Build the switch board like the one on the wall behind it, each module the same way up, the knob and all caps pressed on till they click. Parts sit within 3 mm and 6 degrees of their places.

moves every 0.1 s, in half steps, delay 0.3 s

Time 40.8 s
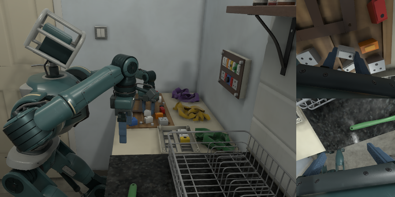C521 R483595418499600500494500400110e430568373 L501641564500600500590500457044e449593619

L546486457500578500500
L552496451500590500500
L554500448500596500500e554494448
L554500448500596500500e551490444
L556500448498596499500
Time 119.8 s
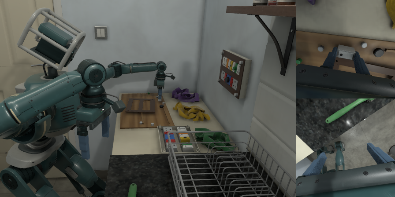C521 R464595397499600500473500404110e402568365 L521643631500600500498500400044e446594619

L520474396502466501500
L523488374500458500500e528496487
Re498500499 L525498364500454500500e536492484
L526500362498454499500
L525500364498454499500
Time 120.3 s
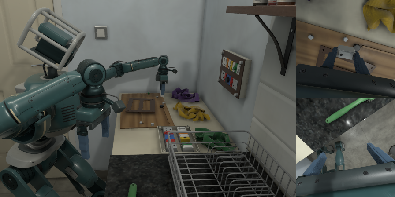C521 R463595397499600500473500404110e402568365 L524631614500600501517501401044e450594618

L525502364500454500500
L526502362500454500500
L526500362498454499500
L524500362498452499500e567492442
L523500364500452500500
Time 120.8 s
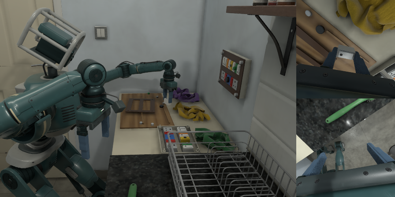C521 R463595397499600500473500404110e402568365 L530631578500600501555501417044e462593611

L525498364500454500500
L525500364500454500500
L525500364499454497500
L525500364499454497500e555488399
L525500364501454498500
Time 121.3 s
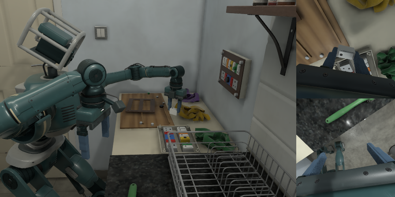C521 R464595397499600500473500404110e402568365 L536631541499600500584501446044e481591594

L524500366501454498500
L522504378500458500500
L518508396498464499500
L513518424499474497500
L510526450499482497500
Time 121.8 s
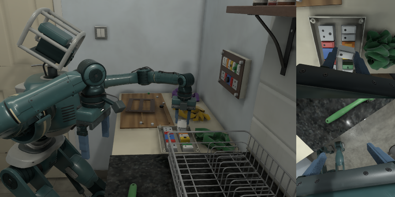C521 R464595397499600500473500404110e402568365 L542631506500600501599500485044e495589566

L505528474
L502522490500496500500
L502512501
L501504503
hold
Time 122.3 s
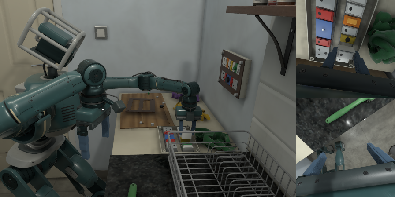C521 R464595397499600500473500404110e402568365 L545636490500600500600500503044e497591549

hold
hold
L500512500
L500528500
L500540500e499512502
L500544500
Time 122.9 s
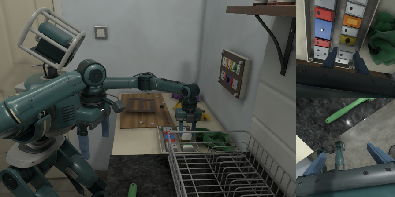C521 R463595397499600500473500404110e402568365 L545637491500600500600500504044e497592548

L498536499
L499526502
L500512500
hold
hold
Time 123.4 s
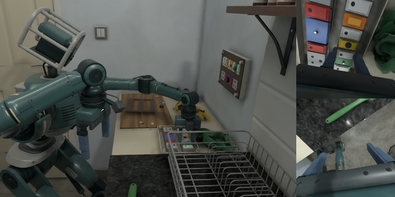C521 R464595397499600500473500404110e402568365 L545647490500600500600500504044e497596549

L500504500500502500511
hold
hold
hold
hold
L500488500
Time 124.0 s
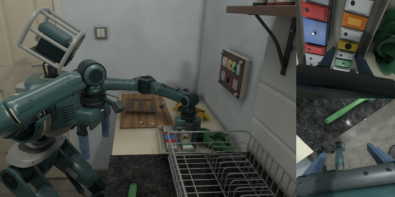C521 R464595397499600500473500404110e402568365 L545648491500600500600500503054e497597549

L500474500
L498456499
L496444505500504500483
L488446527500520500500
L477460556500540500500
L463478587499560502500e485488597
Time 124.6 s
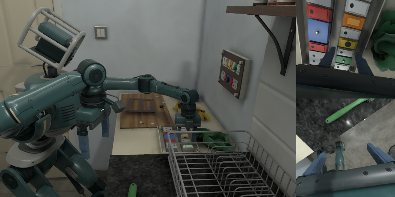C521 R463595397499600500473500404110e402568365 L545643491500600500600500503055e497594549

L452490606499576502500
L448498617501586503500
L446500621501590503500
L446500623499590502500
L443500624499590502500
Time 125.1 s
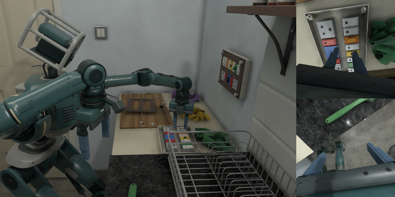C521 R464595397499600500473500404110e402568365 L537634507501600500593499462038e494591568

L443500624499590502500
L444502622501590503500e414500594
L446502623500590500500
L446500623500590500500
L446500623501590503500
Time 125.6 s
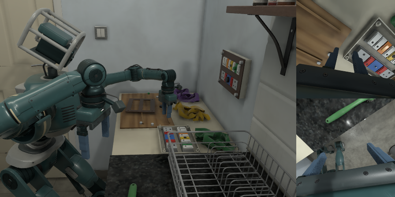C521 R464595397499600500473500404110e402568365 L523634539500600499536499407038e478593598

L446500623501590503500
L446500623499590502500
L444500622500590500500
L444500622500590500500
L446500621502590501500e404504517
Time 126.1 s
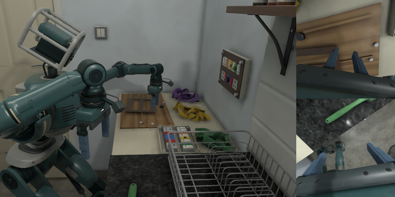C521 R464595397499600500473500404110e402568365 L509634571500600500457500410038e451594618

L449500613502586501500e417508512
L453500604500578500500e430508504
L463508582500562500500
L474516559502544501500
L486520531502526501500
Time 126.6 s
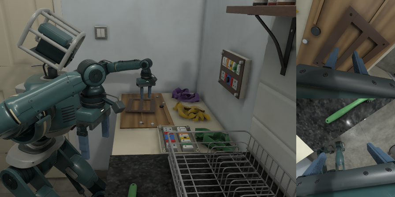C521 R463595397499600500473500404110e402568365 L495634603500600500405500468038e424594624

L495518513
hold
L500504500500500500500
hold
hold
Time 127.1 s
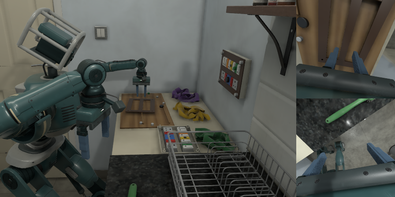C521 R463595397499600500473500404110e402568365 L489638617500600500400500502038e415594624

hold
hold
hold
L501500498
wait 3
L501506492
L502514484497500501500
L503528469496500505500
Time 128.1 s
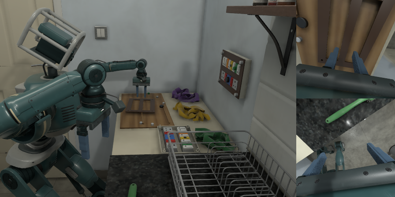C521 R463595397499600500473500404110e402568365 L489638616500600500400500502038e415594624

L502538460496500505500
L502540467497500503500
L501536479497500501500
L501528492497500501500
L499520497498500499463
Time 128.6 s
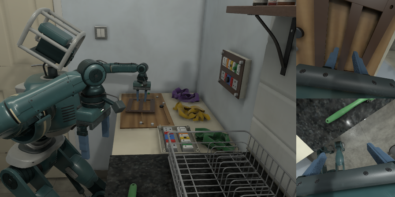C521 R464595397499600500473500404110e402568365 L490644610497600498400497502038e417594624

L500510500
L500504500500500500500
L502502501
hold
hold
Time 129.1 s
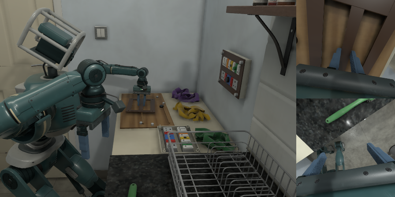C521 R463595397499600500473500404110e402568365 L490650608497600496400497502025e417594624

L500490500
L500476500
L500452500e501508503
L501436496
L511438476
L522452453
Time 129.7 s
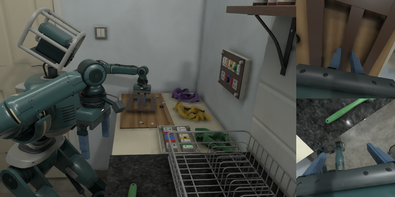C521 R464595397499600500473500404110e402568365 L490647608497600496400497502025e417593624

L536472422
L545486397501498498500
L550496384
L551500380501498498500
L554502379
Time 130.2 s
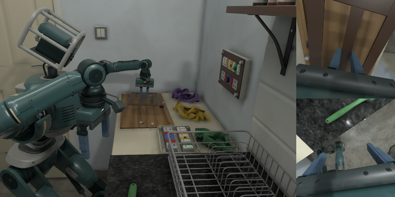C521 R463595397499600500473500404110e402568365 L495634596497600496400497502025e425594624

L554500377501498498500
L552500378e609498447
Re498500499 L552500378501498498500e607492437
L552500378501498498500
L554498379
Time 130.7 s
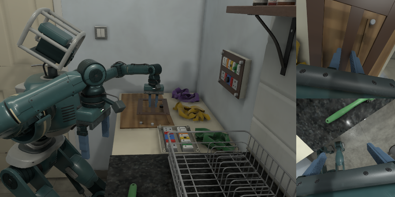C521 R464595397499600500473500404110e402568365 L508634564498600498400498500025e452594617

L552500378501498498500
L552500378
L552500378501498498500
L552500383e563490389
L548502394501500498500e547486398
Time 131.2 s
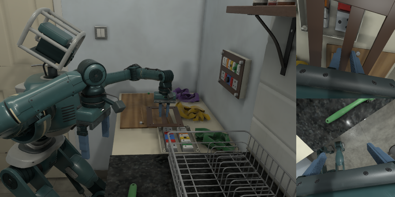C521 R464595397499600500473500404110e402568365 L522634532499600499400499498025e479593597

L541504407501500498500e535496406
L530514430e522502429
L521522455
L512524479499500497500
L505520493
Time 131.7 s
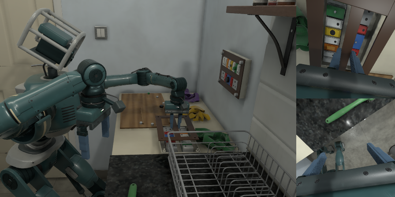C521 R464595397499600500473500404110e402568365 L533635504499600500400499497025e494591569

hold
hold
L500500500
L500500500
hold
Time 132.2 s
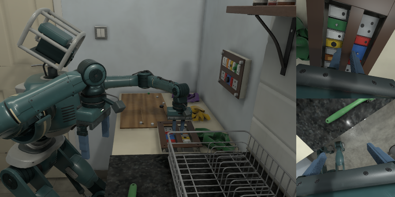C521 R464595397499600500473500404110e402568365 L536640499500600500400500497025e495593563

hold
L499504502501498503500
L499510504
L499516502501500503500
L499514502
L500512500
L500510500
hold
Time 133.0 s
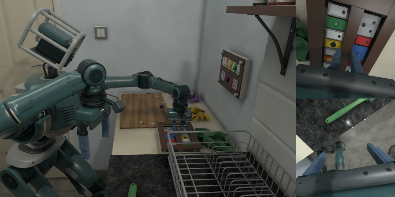C521 R464595397499600500473500404110e402568365 L536642500498600500400498496025e496594563

hold
hold
L500506500502500501510
L500506500502500501507
hold
hold
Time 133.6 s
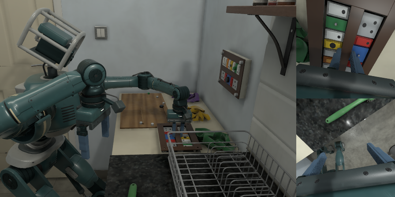C521 R463595397499600500473500404110e402568365 L536643500499600500400499496025e496595563

L502500501
L502490501
L500474506
L497456514
L495456537500500500509
L492470567498498499500
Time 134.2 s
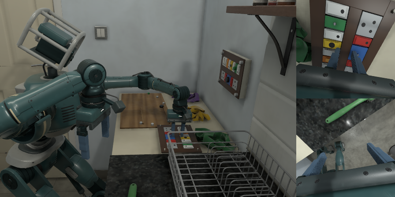C521 R464595397499600500473500404110e402568365 L536643500499600501400499496032e496594562

L488488600
L485496620e458496602
L484500629
L484500629500498500500
L483500630
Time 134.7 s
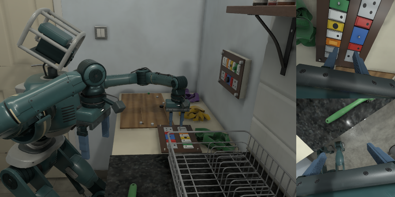C521 R464595397499600500473500404110e402568365 L534634513499600500400499495041e492592575

L483500630
L481500630502498501500
L483500630
L483500630500498500500
L483500630500498500500
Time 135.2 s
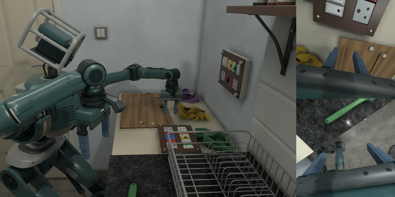C521 R464595397499600500473500404110e402568365 L530634547500600500400500495041e477593599

L484500629500498500500
L485500627
L485504614500498500500
L487510593
L492518567
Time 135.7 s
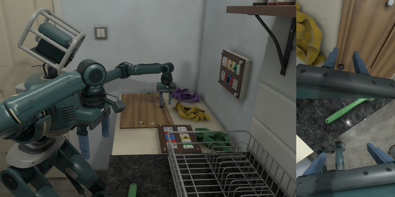C521 R463595397499600500473500404110e402568365 L526634582500600500400500493041e459594613

L493528547
L496530528
L500526513
L499516502
hold
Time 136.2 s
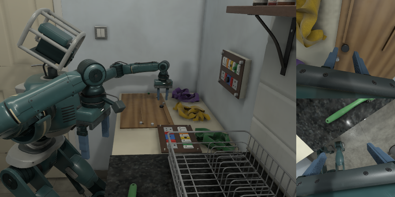C521 R463595397499600500473500404110e402568365 L523638604500600499400500492041e450594618

hold
hold
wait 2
L500510500
L500520500
L500530500
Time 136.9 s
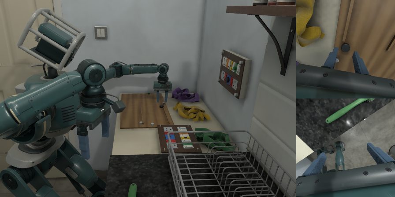C521 R463595397499600500473500404110e402568365 L523642605500600500400500492041e449595618

L500536500
L500530500
L500520500500500500460
L501510498
hold
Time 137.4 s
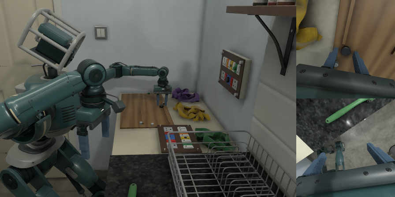C521 R464595397499600500473500404110e402568365 L523648605500600500400500492041e449595619

hold
hold
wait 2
L500488500
L500474500
L501448492
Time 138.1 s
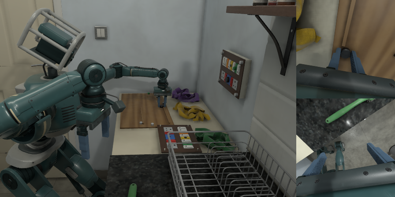C521 R463595397499600500473500404110e402568365 L523650605500600500400500492027e449595619

L501430479
L504426444e523490489
L504434410e534488483
Re498500499 L505454382e544488478
L506474370500502500500e554490471
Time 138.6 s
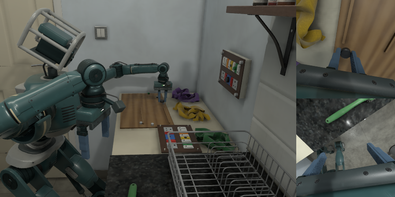C521 R463595397499600500473500404110e402568365 L523638602500600500400500492027e449595618

L508488364
L506496364499502502500
L506500364
L506502364498502499500
L506502364498504499500
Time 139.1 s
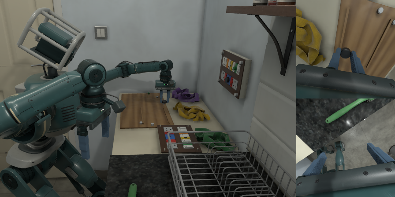C521 R463595397499600500473500404110e402568365 L524629570500600501400500493027e461592612

L506500364e569488423
L506500364
L505498365
L506500370500502500500
L506502376
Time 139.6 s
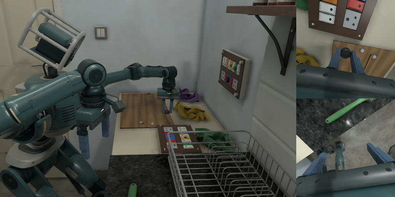C521 R464595397499600500473500404110e402568365 L525629534500600500400500495027e480591595

L504506397498502499500
L503508424e521494439
L501512458
L501514481
L501512496
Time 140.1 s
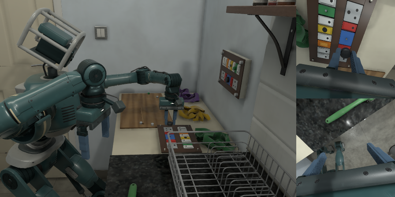C521 R464595397499600500473500404110e402568365 L526630503499600500400499496027e493590571

hold
hold
hold
hold
L500512500
L502528501
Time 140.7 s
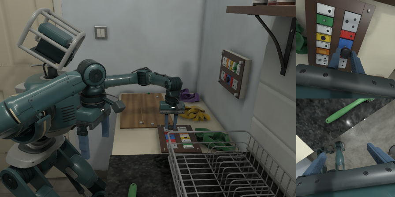C521 R463595397499600500473500404110e402568365 L527632499500600500400500496027e495590566

L503544503
L501548503
L499540502501500498500
L500526500
L500512500
hold
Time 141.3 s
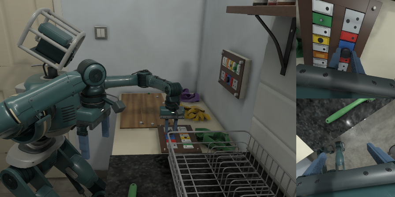C521 R464595397499600500473500404110e402568365 L527640499499600500400499496027e494594567

hold
L500506500502500501510
L500506500502500501506
hold
hold
L500490500
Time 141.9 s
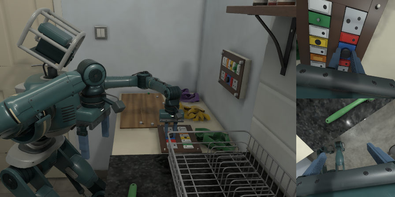C521 R463595397499600500473500404110e402568365 L527643499500600500400500496029e494595567

L500478500
L500474500
L500484500
hold
hold
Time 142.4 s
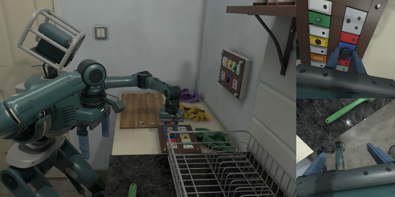C521 R464595397499600500473500404110e402568365 L527642499500600501400500496033e495595567

L500500500499500502481
hold
hold
hold
L500502500
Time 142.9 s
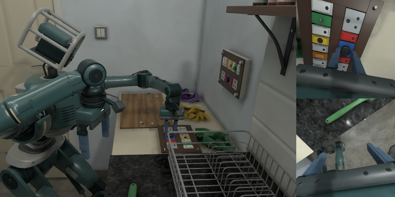C521 R463595397499600500473500404110e402568365 L527640499500600500400500496025e495594567

L500508500
L500516500
L500522500
L500528500500500500500
L500532500
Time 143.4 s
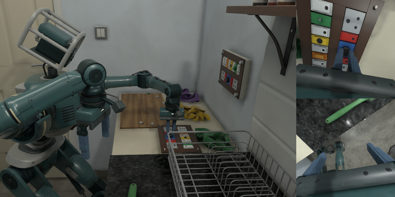C521 R463595397499600500473500404110e402568365 L527641499499600500400499496014e495594567

L500536500
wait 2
L500524500
L499510502
L500488506500498500500e498486506
L498466516500492500514
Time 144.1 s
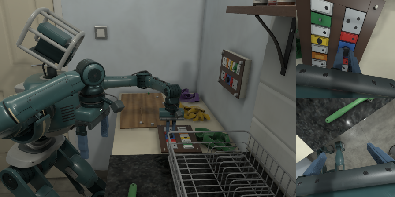C521 R463595397500600500473500404110e402568365 L527641499501600500400501496014e494595567

L493458547500480500500
L487470581500466500500
L482488611500454500500
L480496627500446500500
L477500635500442500500
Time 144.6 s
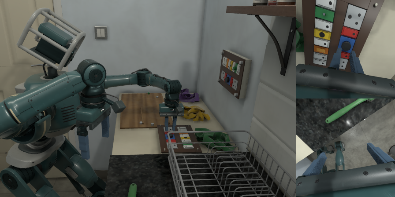C521 R463595397499600500473500404110e402568365 L526636504500600500401500490028e493592571

L477500635499442502500e428500597
L477500635501442503500e420494590
L479500635502442501500
L479500635502442501500
L479500635500442500500
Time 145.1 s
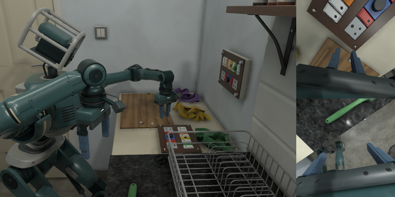C521 R464595397499600500473500404110e402568365 L521634536500600499417500445028e478593597

L477500636500442500500
L477500636502442501500
L477500635502442501500
L479500635502442501500
L479500635502442501500
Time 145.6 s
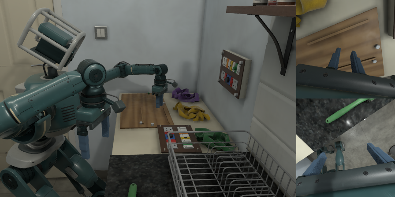C521 R464595397499600500473500404110e402568365 L516634572500600499457499410028e455593616

L479500635502442501500
L477500635502442501500
L477500635500442500500
L477500635501442498500
L477500635503442499500
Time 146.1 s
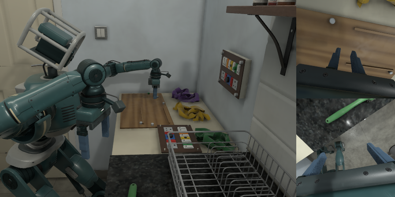C521 R463595397499600500473500404110e402568365 L511634608500600500509500400028e438594622

L480500633502444501500
L482502628502446501500
L484506611502452501500
L485514591503460499500
L491524563503472499500
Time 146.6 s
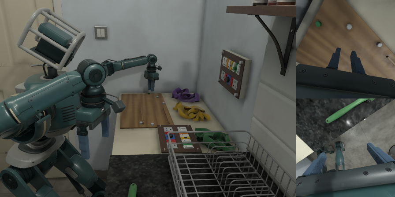C521 R463595397499600500473500404110e402568365 L505634643500600499558499419028e434593623

L495530541502484501500
L499528521502492501500
L502522507
L502512501
hold
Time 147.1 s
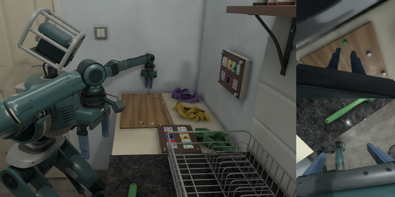C521 R463595397499600500473500404110e402568365 L502639665500600499581499442028e441593621

hold
hold
hold
L502508501
L501518503
L501530503
